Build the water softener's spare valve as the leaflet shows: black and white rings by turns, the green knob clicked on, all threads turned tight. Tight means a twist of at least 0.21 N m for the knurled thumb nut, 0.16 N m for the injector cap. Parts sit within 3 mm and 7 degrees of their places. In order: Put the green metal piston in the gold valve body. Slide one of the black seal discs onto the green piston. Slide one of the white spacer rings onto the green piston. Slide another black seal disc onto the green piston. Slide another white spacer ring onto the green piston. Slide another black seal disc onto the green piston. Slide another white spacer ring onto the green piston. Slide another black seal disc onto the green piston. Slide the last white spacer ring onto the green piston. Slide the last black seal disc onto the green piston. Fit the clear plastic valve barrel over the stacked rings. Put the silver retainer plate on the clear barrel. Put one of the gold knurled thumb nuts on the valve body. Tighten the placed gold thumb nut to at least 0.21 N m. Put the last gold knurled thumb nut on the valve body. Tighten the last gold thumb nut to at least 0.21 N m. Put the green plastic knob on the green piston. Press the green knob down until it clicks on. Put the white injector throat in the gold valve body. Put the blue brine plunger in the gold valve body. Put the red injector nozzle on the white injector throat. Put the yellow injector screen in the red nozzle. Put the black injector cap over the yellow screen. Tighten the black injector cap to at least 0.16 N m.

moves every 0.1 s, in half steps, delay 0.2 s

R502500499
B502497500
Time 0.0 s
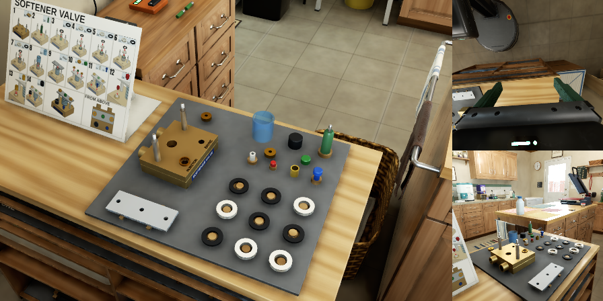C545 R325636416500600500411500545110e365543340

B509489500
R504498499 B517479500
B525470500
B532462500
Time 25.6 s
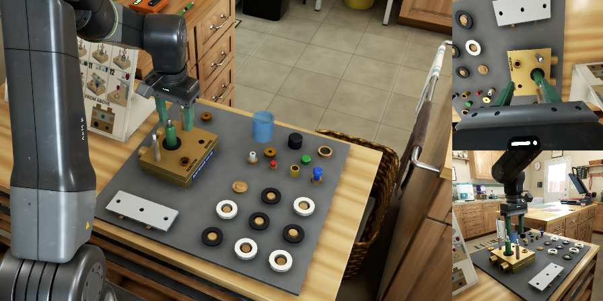C545 R474676444500600500411499545058e448552382

R562540418
R559548422
R554556426
R549560433
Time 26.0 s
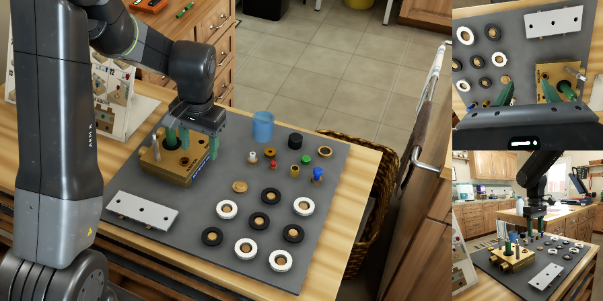C545 R488683425499600500411499545058e456552379

R540558445
R526550462
R515538477
R506526487
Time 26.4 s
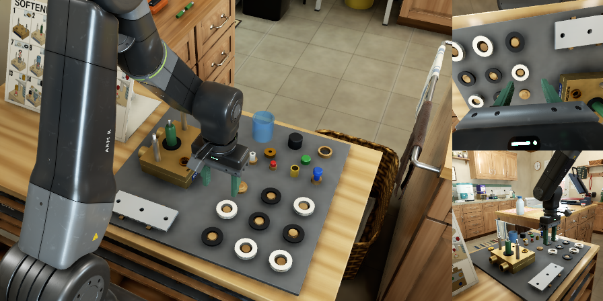C545 R498698411499600500411499545058e465557384

R502516494
R501508498
R500504500
hold
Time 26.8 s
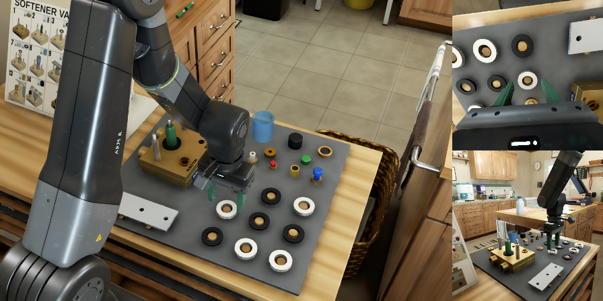C545 R499702410499600500411500545058e468559387

hold
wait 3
R496500499
hold
hold
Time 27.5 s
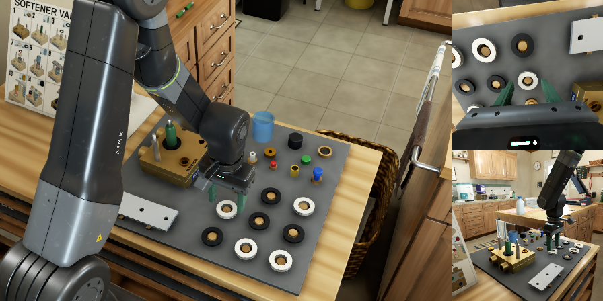C545 R499702410500600500411500545058e468559387

hold
R500510500
R500522500
R500522500
R498514499
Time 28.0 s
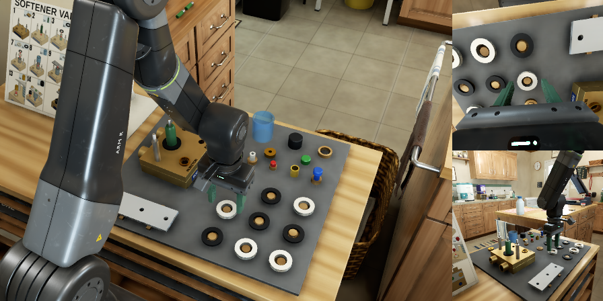C545 R499705410500600500411500545058e469561389

R498510499
hold
R501502498
R499500498
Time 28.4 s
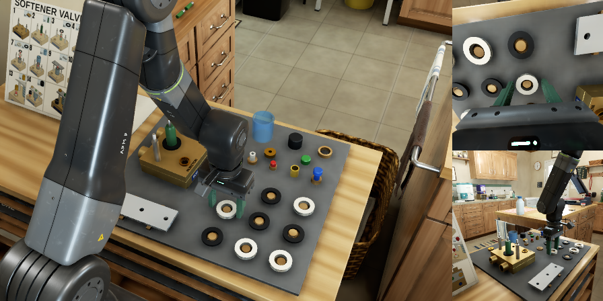C545 R499708410500600500411500545058e470563391

hold
hold
R501498498500500500483
hold
R498498499
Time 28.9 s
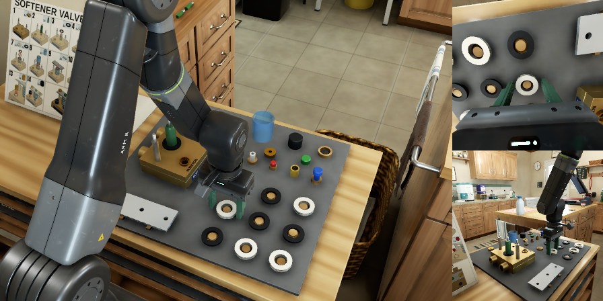C545 R499708410500600500411500545058e470563391

hold
hold
hold
R498496499
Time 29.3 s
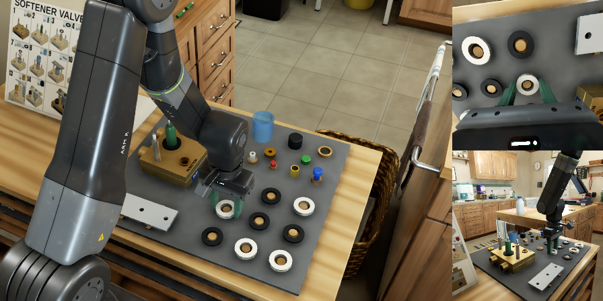C545 R499708410500600500411500545046e470563391

R495478503501500498494
R491458510
R475442528500500500500
R460434549
R451432560
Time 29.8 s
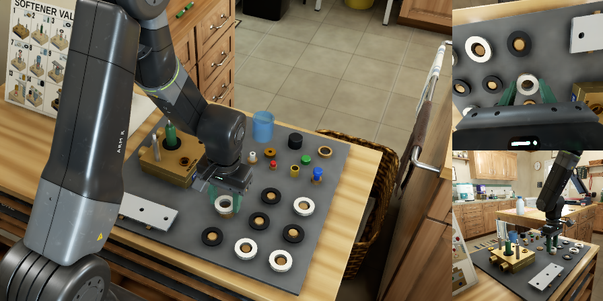C545 R496700414500600500411500545046e465558387

R449434566
R446438569
R443444571
R443448573
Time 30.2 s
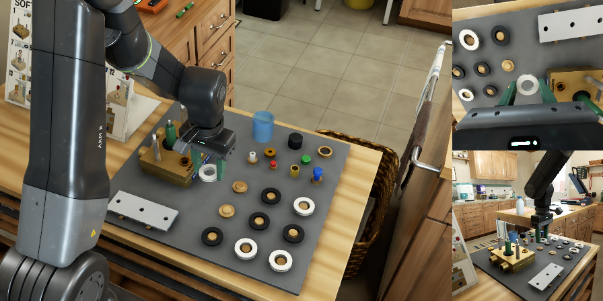C545 R485685429500600500411501545046e454553382

R443452573
R443460573
R446470567
R457488554
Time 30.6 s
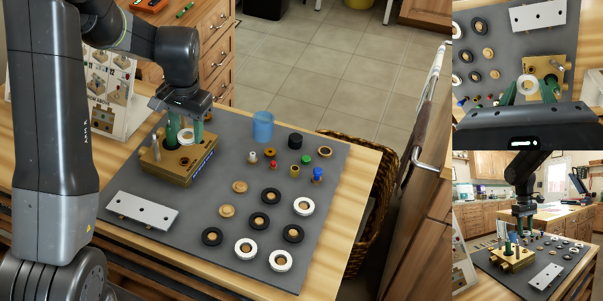C545 R474676443500600500411501545046e446553383

R470502539
R483510522
R493512508
R498510501
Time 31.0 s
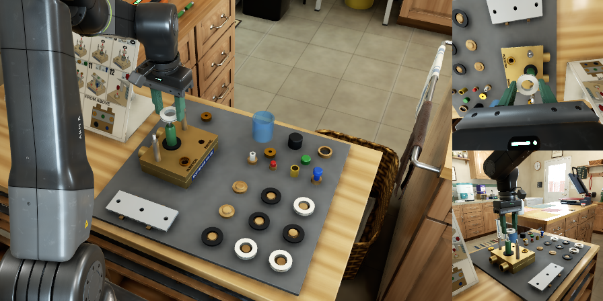C545 R466674455500600500411500545046e443555388

R498506499
hold
hold
hold
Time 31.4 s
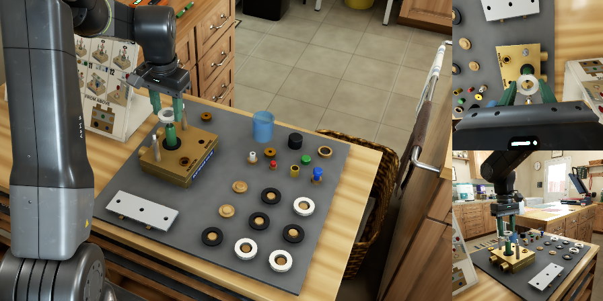C545 R465676456500600500411500545046e443556390

hold
hold
R503500497
hold
R501498496
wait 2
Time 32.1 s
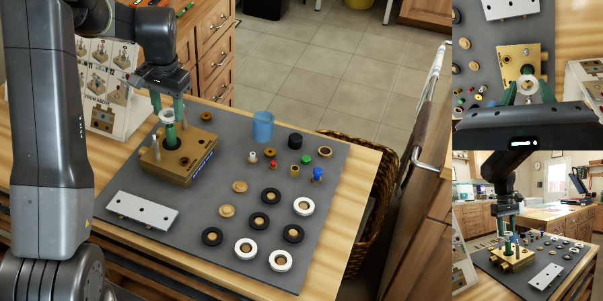C545 R466676455500600500411500545046e443556390

R499516498
R499534498
R501538498
R501536498
